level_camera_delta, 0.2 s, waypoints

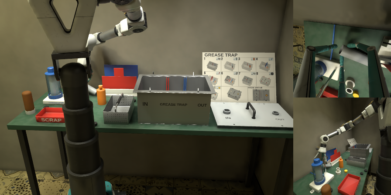R -429 543 1538, -27 95 13, 85 30 -43, 41, tips 0 -25 198, 25 13 199, -25 13 199. Base. Camera 610, -1 39 92, 100 1 0

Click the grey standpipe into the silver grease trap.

R508471497497498500485t500500500i496499499m504499499 B500500500
